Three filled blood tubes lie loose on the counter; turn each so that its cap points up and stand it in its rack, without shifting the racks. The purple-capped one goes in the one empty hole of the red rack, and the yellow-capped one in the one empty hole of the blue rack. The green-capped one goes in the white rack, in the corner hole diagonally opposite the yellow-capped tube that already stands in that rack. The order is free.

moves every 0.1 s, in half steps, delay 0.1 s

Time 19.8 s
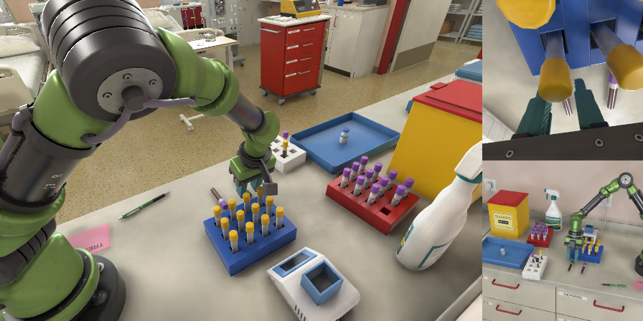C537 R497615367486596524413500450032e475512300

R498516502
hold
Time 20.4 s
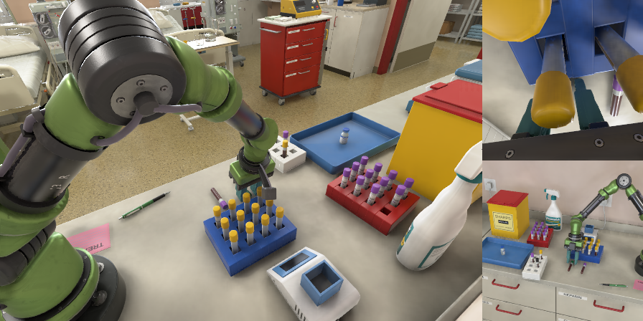C537 R497618368487596524413501450032e476513301

hold
hold
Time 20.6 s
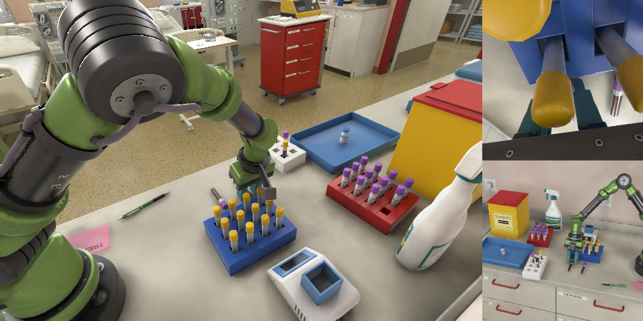C537 R497618368487596524413501450015e476513301

hold
hold
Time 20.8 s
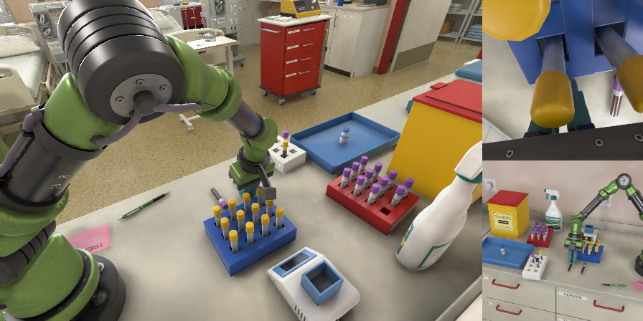C537 R497618368487596524413501450015e476513301

hold
R502482508496498496500
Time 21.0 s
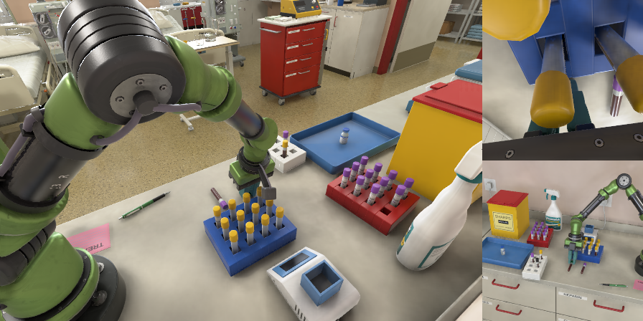C537 R497618368487596524413501450015e476513301

R504464518490496490500
R506460528484492484500
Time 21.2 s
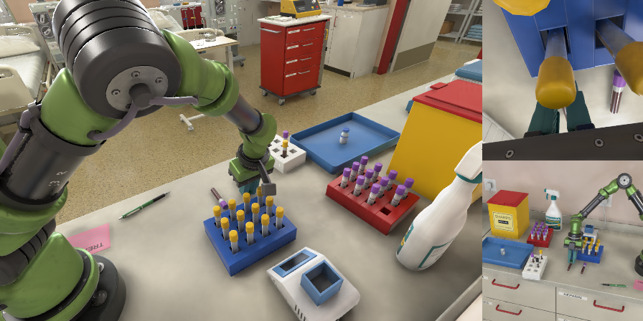C537 R497614369490597520414502449015e473511303

R508464534480490478500
R508468538480488474500
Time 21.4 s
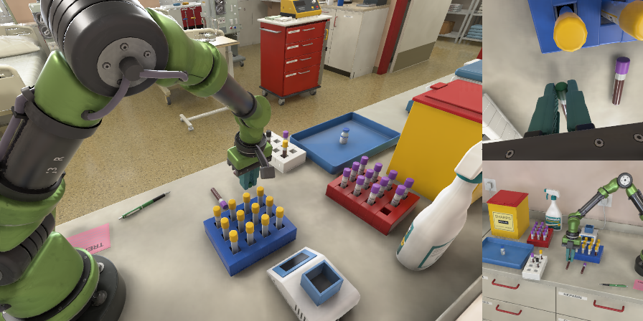C537 R498610373497599513417504445015e470508310

R508470540480488472500
R510470542478488472500
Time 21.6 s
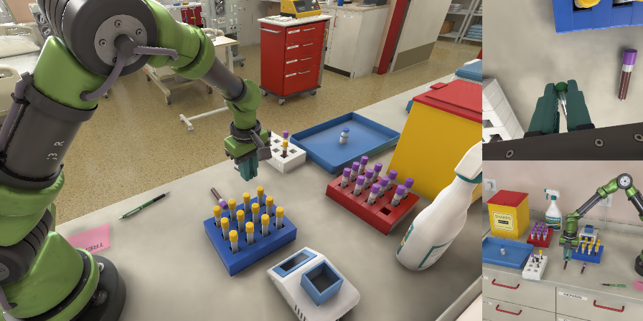C537 R499607377507600505420508441015e466506316

R512470546478488474500
R512472548478488474500
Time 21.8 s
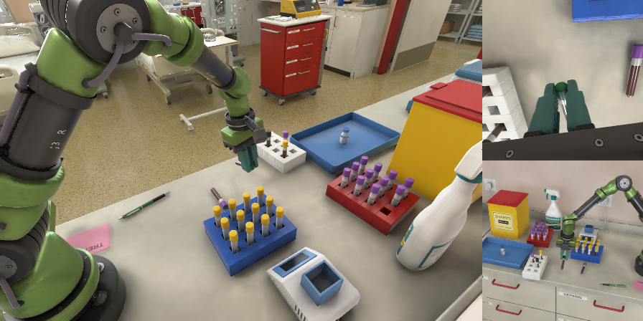C537 R500602384519598495425511435015e463507323

R512474548478488474500
R514474552478488472500
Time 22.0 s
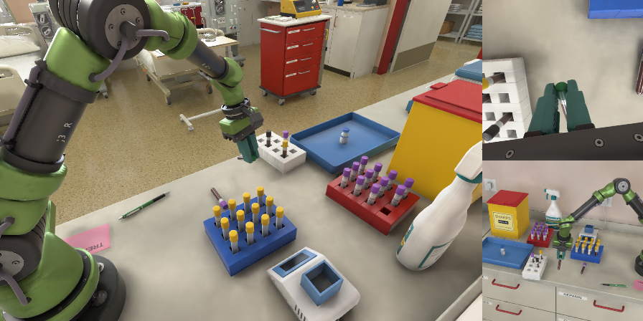C537 R501600388526596490428512432015e461508330

R514474552478488472500
R514474552480488474500
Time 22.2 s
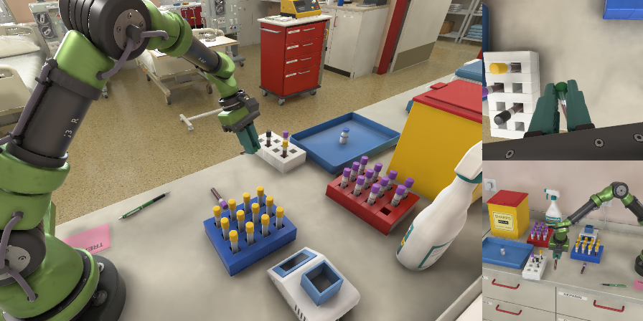C537 R503597393537591483432514428015e458511337

R514476554480488474500
R514478554478488474500
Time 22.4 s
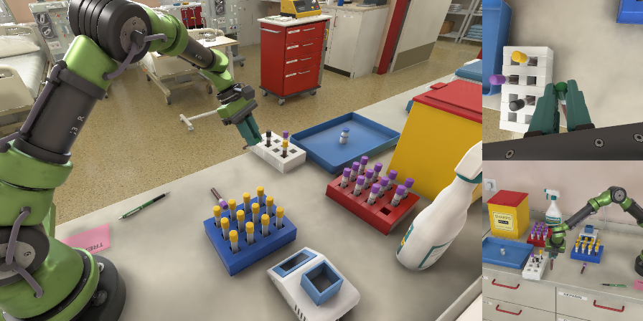C537 R505595399546586478437514424015e456514344

R516478552478488474500
R518480550478486474500
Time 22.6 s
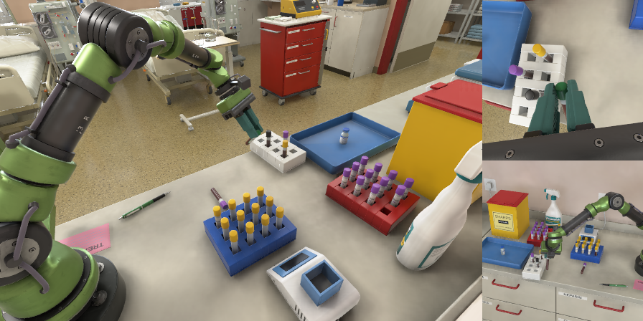C537 R506592405555579473442513420015e453519351

R518482548478486472500
R516484546480488472500
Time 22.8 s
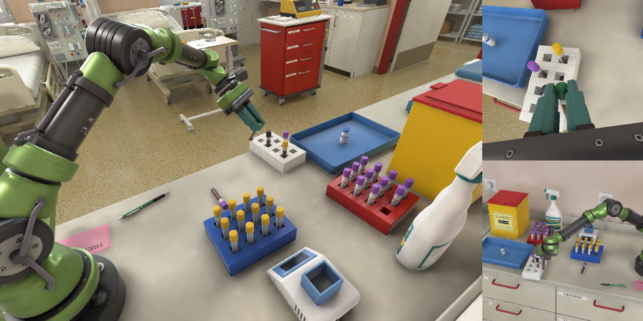C537 R508590410564570470447512416015e449525358

R516486544480488474500
R516488542478488474500
